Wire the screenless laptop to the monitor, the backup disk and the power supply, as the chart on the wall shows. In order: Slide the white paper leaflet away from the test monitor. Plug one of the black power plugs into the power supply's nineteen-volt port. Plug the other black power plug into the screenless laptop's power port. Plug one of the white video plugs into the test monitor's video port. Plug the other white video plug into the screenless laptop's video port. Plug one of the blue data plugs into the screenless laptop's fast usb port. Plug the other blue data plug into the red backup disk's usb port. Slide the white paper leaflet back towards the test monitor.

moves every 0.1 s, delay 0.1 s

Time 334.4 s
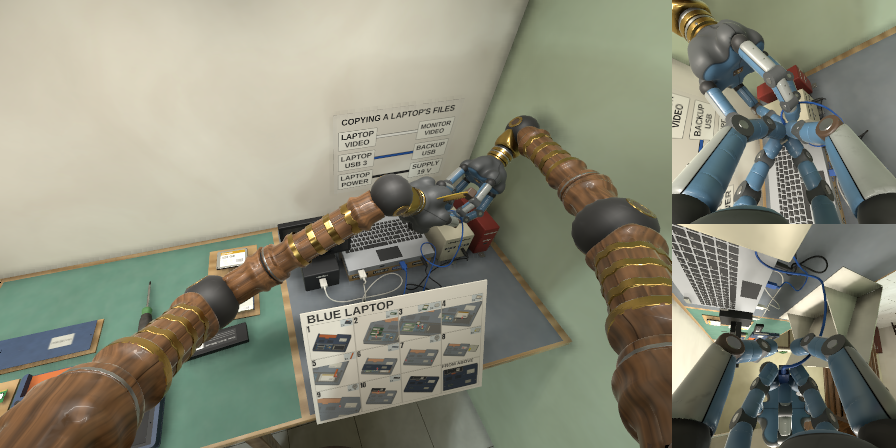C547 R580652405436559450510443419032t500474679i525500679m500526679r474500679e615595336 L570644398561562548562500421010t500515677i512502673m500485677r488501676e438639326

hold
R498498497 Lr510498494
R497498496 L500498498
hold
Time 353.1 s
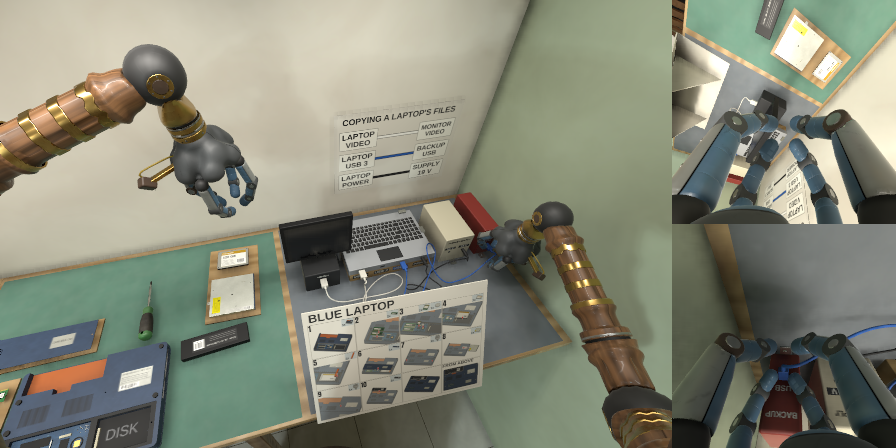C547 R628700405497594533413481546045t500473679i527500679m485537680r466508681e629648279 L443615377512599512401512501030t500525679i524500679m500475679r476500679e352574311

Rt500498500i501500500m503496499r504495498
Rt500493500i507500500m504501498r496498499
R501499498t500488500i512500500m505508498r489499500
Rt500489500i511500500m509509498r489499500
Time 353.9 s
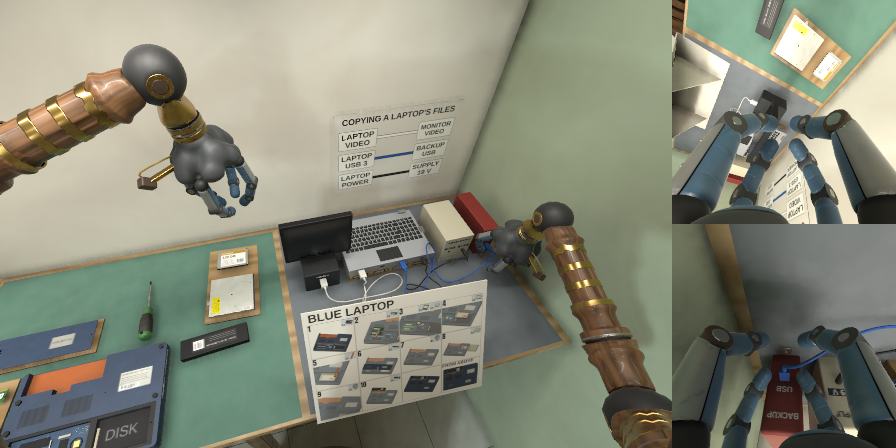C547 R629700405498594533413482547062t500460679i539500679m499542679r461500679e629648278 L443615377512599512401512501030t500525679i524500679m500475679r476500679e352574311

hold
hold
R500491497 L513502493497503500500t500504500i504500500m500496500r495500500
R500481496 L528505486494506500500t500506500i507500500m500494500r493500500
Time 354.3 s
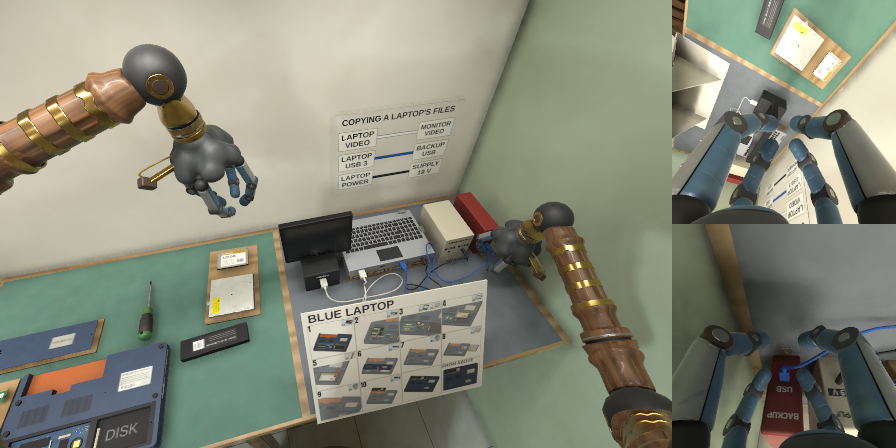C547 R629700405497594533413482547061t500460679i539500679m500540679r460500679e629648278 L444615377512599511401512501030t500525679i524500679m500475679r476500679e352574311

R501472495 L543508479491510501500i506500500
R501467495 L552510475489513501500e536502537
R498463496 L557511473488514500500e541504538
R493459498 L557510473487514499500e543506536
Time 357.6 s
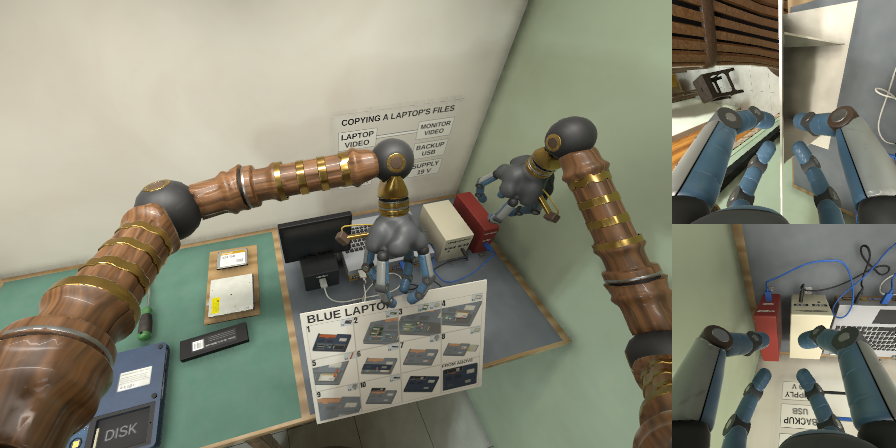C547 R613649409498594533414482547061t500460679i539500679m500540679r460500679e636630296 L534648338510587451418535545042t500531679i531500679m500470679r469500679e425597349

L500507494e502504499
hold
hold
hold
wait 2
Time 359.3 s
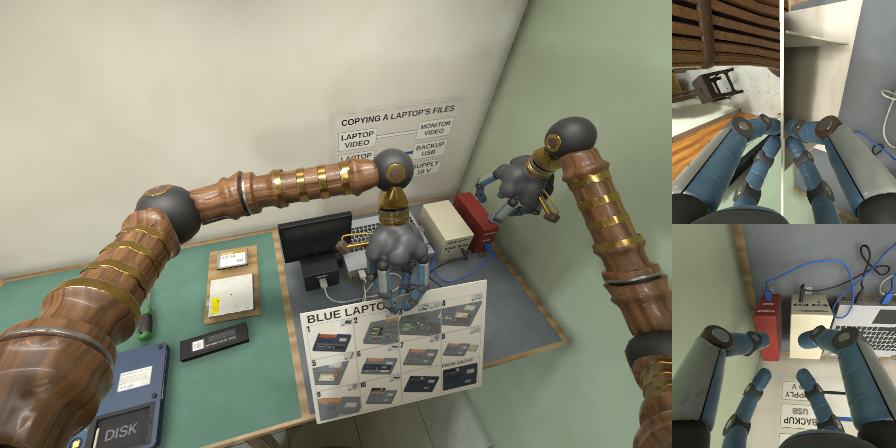C547 R613649409498594533414482547061t500460679i539500679m500540679r460500679e636630296 L534651336510587451418535545014t500516679i517500680m500483679r483500679e425599348

Lt500491496i487500493m500513493r512500494
Lt500496498i492501496m499508496r508500496
Lt500498499i495501498m499505498r505499498
hold
Li495501497
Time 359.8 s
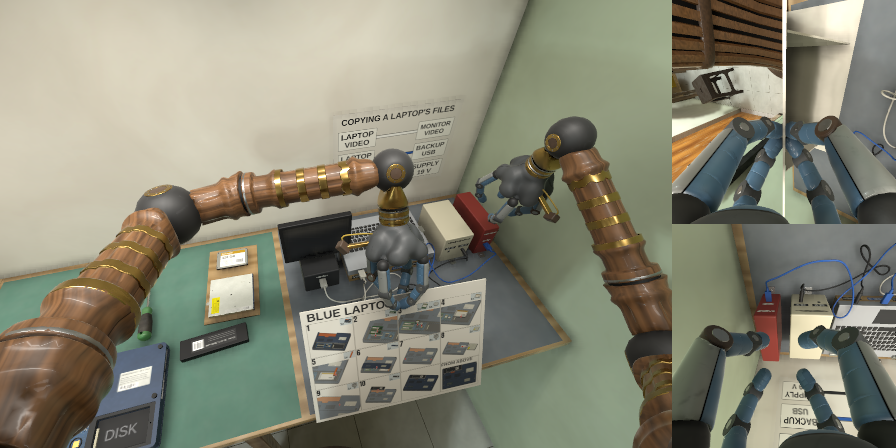C547 R613649409498594533414482547061t500460679i539500679m500540679r460500679e636630296 L534651336510587451418535545007t500514677i513499677m501487676r488501676e425599348

Lt500497498
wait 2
L497498504
L495497511r505498497
L494497517
L494496521t500496498i493501496m499506496r506498496
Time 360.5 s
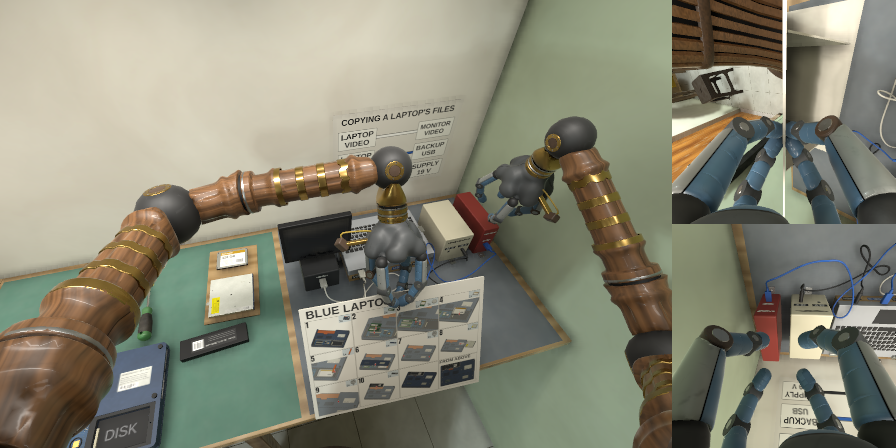C547 R612649409498594533414482547061t500460679i539500679m500540679r460500679e636630296 L533651339510587451418535545007t500514677i513500676m501487676r488501676e425599348

L493496522t500495497i492501495m498508495r508498495
L493495522t500494497i491501495m498509495r509498495e503492503
L494496518500500500500r509498495e504492503
L495496513e504495502
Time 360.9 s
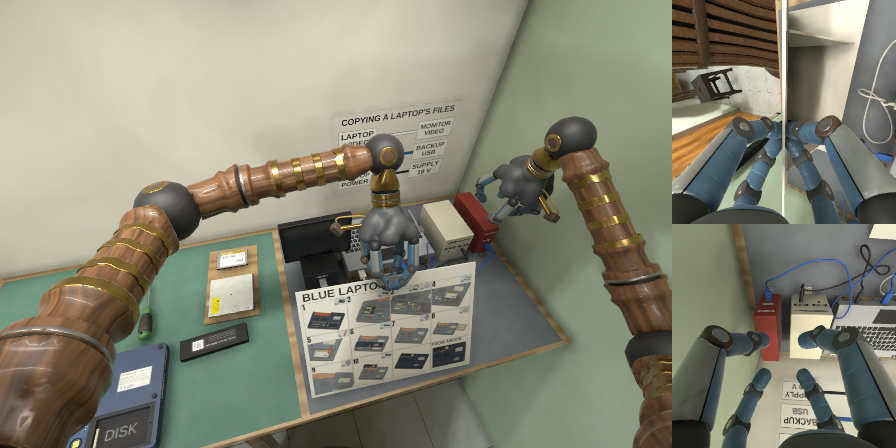C547 R613649409498594533414482547061t500460679i539500679m500540679r460500679e636630295 L531650348510586451418536545006t500513677i513500676m501488676r488501676e425597349

L497498506e504498501
Le503498501
Li491502495
hold
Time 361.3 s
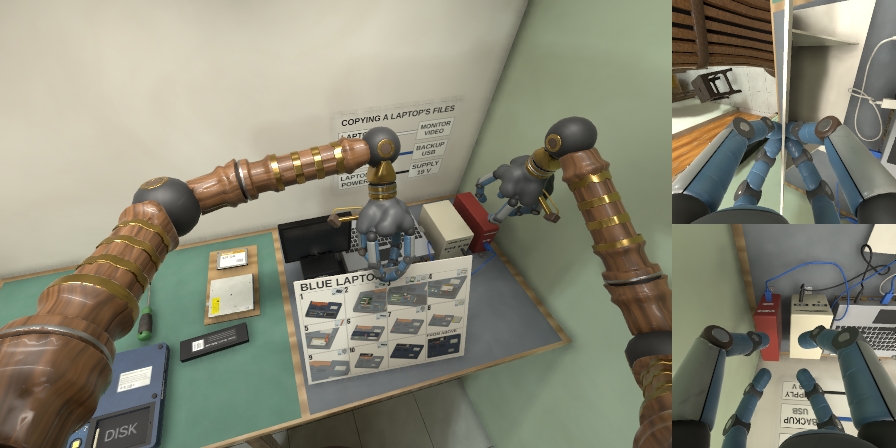C547 R613649409498594533414482547061t500460679i539500679m500540679r460500679e636630295 L530649352510586451418535545006t500513677i513500676m501488676r488501676e425595349

hold
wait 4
L500500498t500497498i496501497m499504497r504499497
L500500497t500500501i499500500m500501500r501500500
L500500495t500501500i501500500m500499500r499500500
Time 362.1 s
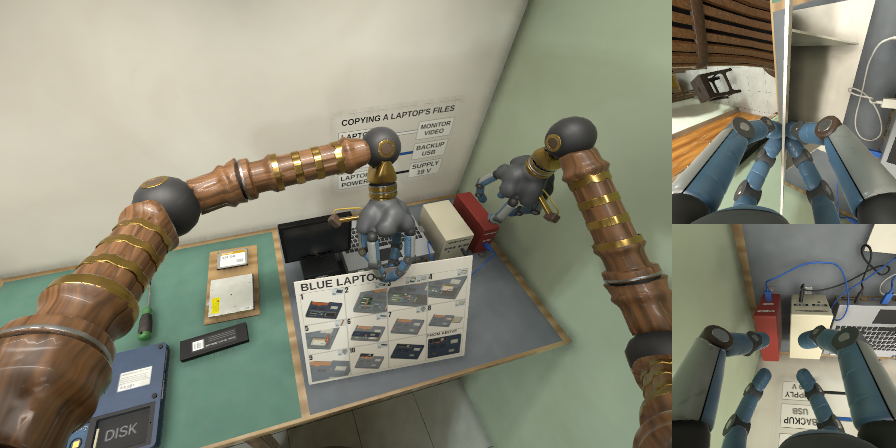C547 R613649409498594533414482547061t500460679i539500679m500540679r460500679e636630295 L530649352510587451418535545007t500514677i513500676m501487676r488501676e425595349

L500499495t500502500i502500500m500498500r498500500
L500499495t500502500i502500500m499498500r498500500
L500500495t500503500i503500500m499497500r497499500
L499500496t500511500i510500501m499490501r488499501
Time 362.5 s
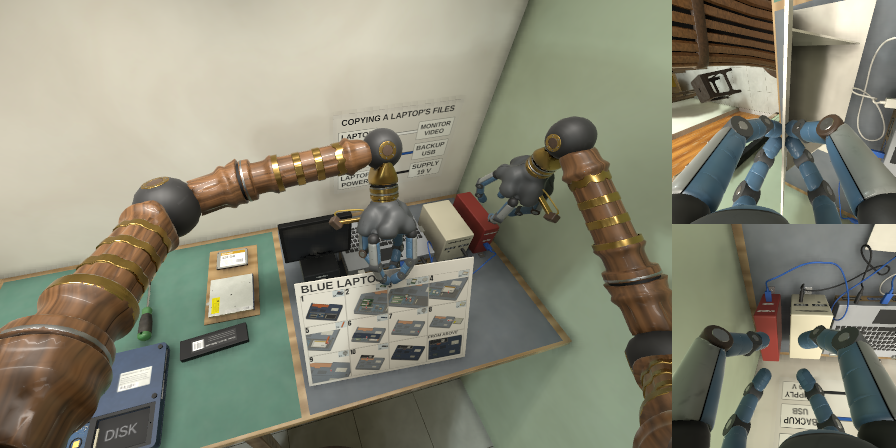C547 R613649409498594533414482547061t500460679i539500679m500540679r460500679e636630295 L531649351510587451418535545011t500516677i515500677m501485676r486501676e425595349

L499499497t500514501i511500502m500489502r488499502
Lt500513501i510500502m500490502r487499503
L499499498t500507501r491499502
Lt500500501m500497501r493498502
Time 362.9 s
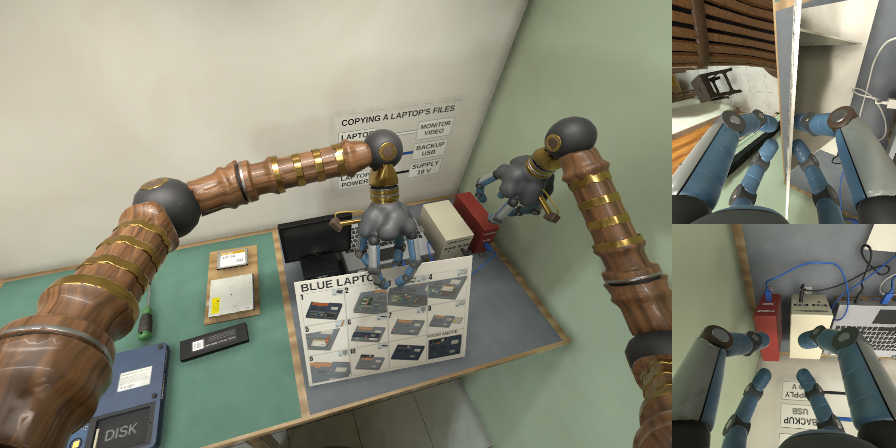C547 R613649409498594533414482547061t500460679i539500679m500540679r460500679e636630295 L531649350510587451418535545037t500531678i526500678m500474678r472501678e425596349

Lt500497500i496500499m500504499r503499499
Lt500495498i493500497m500507497r508499497
L498498501t500498498i497500498m500503498r505500497
L498496504t500504500i507500501m500493501r497500500
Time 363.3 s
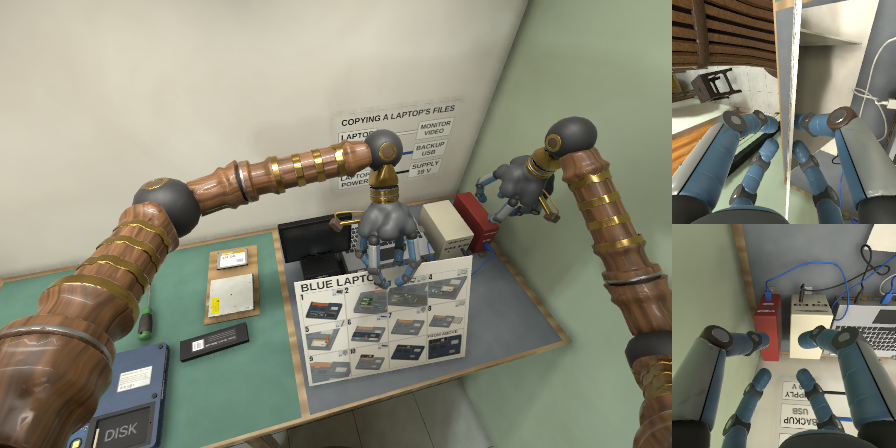C547 R613649409498594533414482547061t500460679i539500679m500540679r460500679e636630295 L531649350510587451418535545031t500528678i523500677m500478677r473500678e425596349

L497490509t500508501i513500502m500487502r491500501
L496483513i512500502m500488502r491500502
L495476515t500503501r493500501
L492472515r496500501e502480505
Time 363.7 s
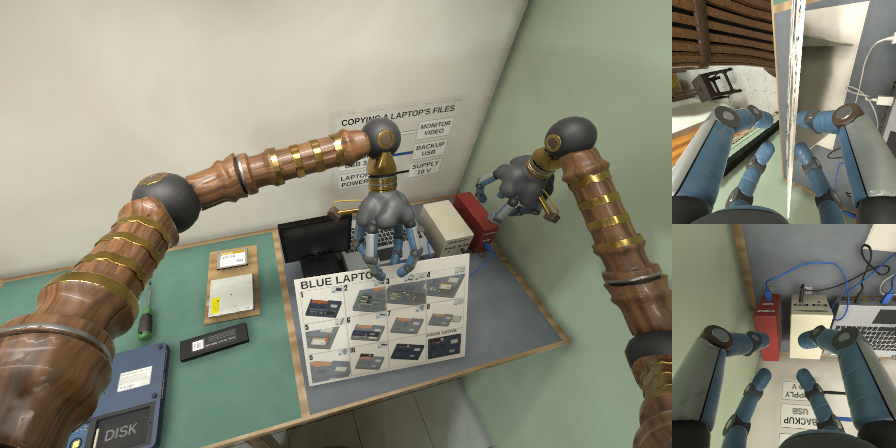C547 R613649409498594533414482547061t500460679i539500679m500540679r460500679e636630295 L529644355510586451418535545050t500536678i534500678m500466679r465500679e425593349

L482471515504497501500r499500500
L469473514507493503500
L454478511511489504500r501500500
L444483508513487504500e445482489
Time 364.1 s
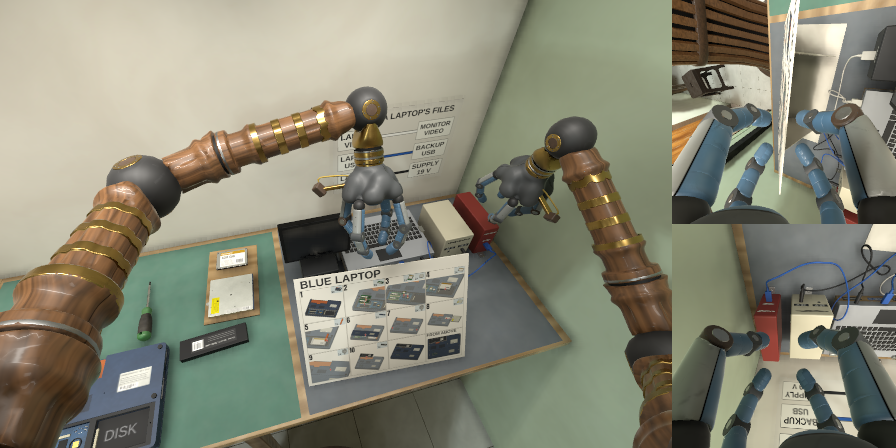C547 R612649409498594533414482547061t500460679i539500679m500540679r460500679e636630295 L520633362511590458414530541052t500536679i536500679m500464679r463500679e419585350

L441486507514485504500e441481484
L441486507514485504500
L442486507514485503500
L442487507514485502500e447489472
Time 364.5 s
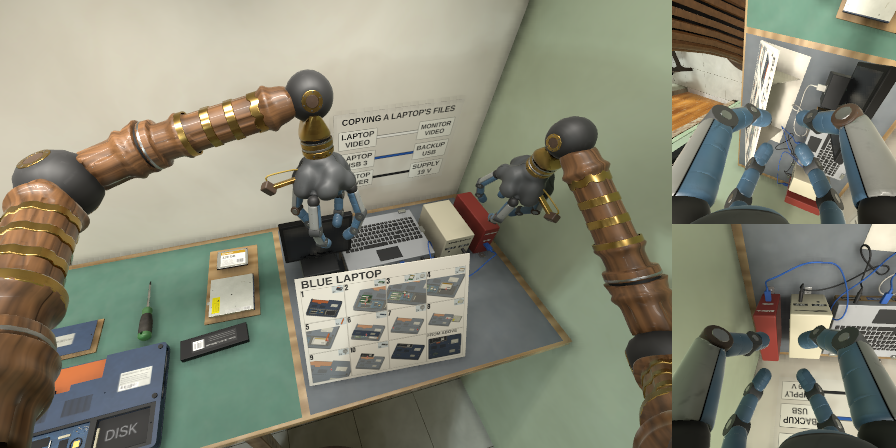C547 R613648409498594533414482547061t500460679i539500679m500540679r460500679e637630295 L495627366513598482405517526052t500536679i536500679m500464679r464500679e393577343

L442487507514485501500e448488468
L443487506513485501500e450492465
L452489504511487500500e460496468
L465492504508491500500
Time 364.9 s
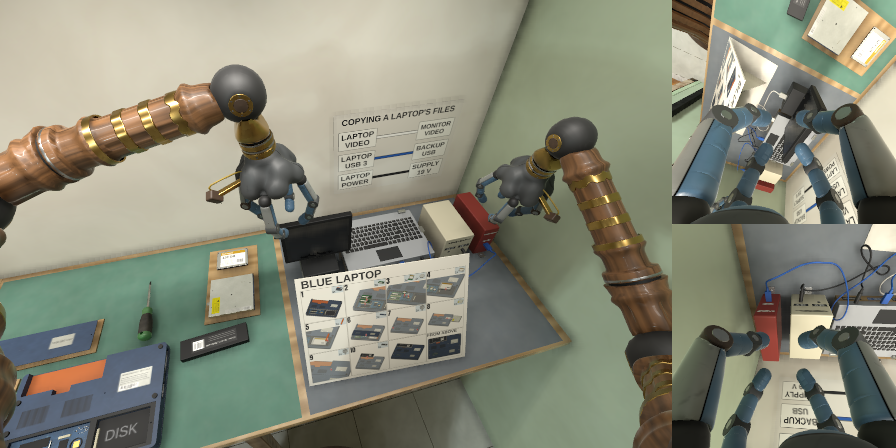C547 R613649409498594533414482547061t500460679i539500679m500540679r460500679e637630296 L470622370513599506401513506052t500536679i536500679m500464679r464500679e370573328

L481495502504495500500
hold
hold
hold
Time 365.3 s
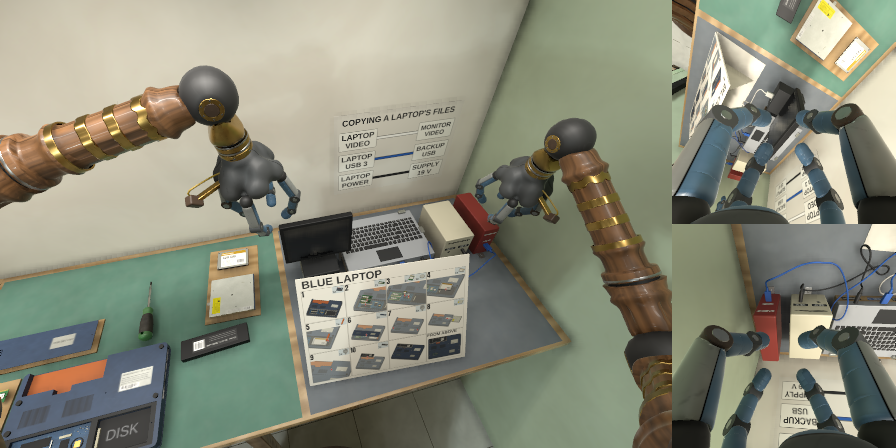C547 R613649409498594533414482547061t500460679i539500679m500540679r460500679e637630296 L464620372513598512401513500052t500536679i536500679m500464679r464500679e362574321

hold
hold
hold
hold
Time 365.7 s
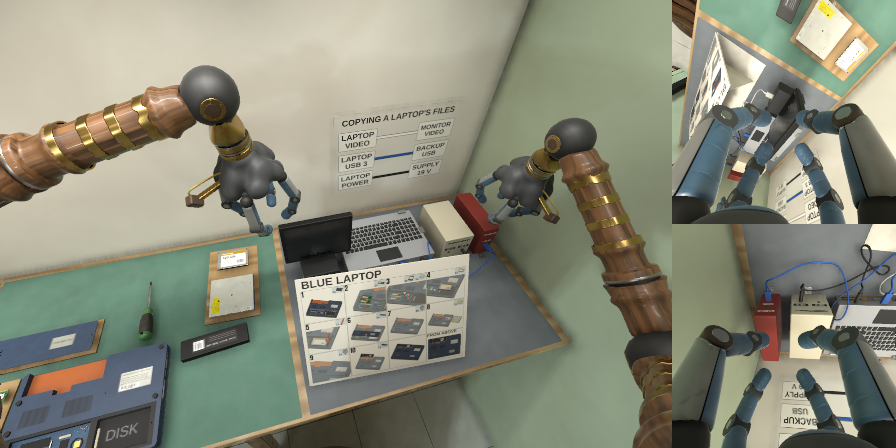C547 R613649409498594533414482547061t500460679i539500679m500540679r460500679e637630295 L464620372513598512401513500052t500536679i536500679m500464679r464500679e362573321

hold
hold
hold
hold
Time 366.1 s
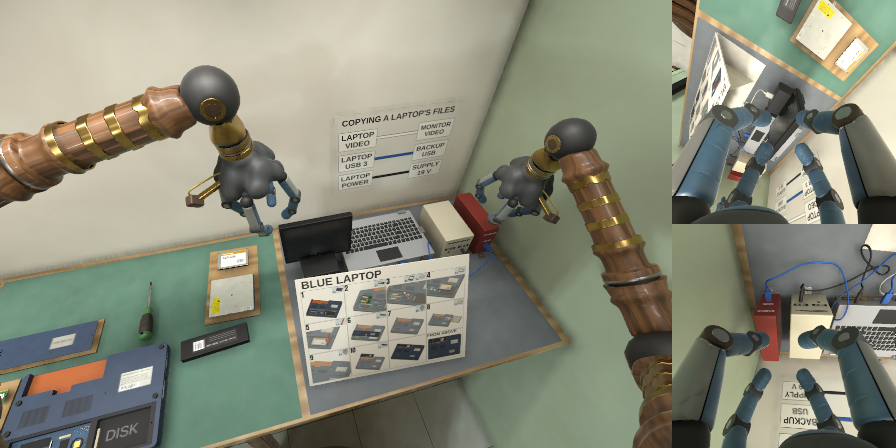C547 R613649409498594533414482547061t500460679i539500679m500540679r460500679e637630295 L464621372513599512401513500052t500536679i536500679m500464679r464500679e362573321

hold
hold
hold
hold
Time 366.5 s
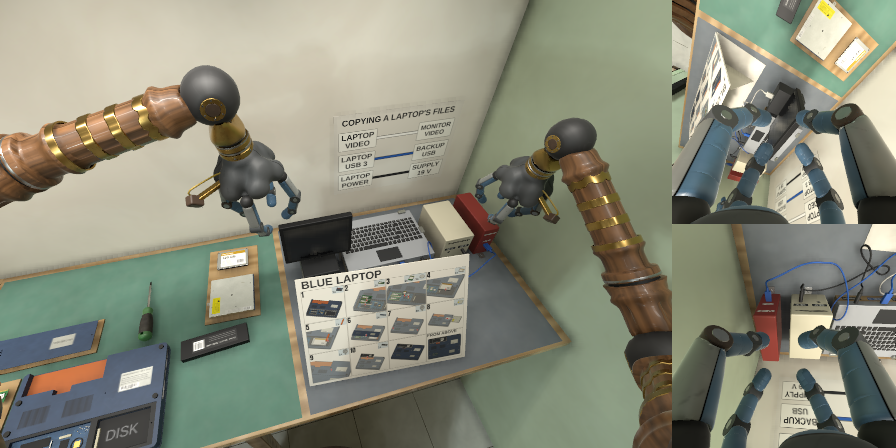C547 R613649409498594533414482547061t500460679i539500679m500540679r460500679e637630295 L464620372513599512401513500052t500536679i536500679m500464679r464500679e362573321

done
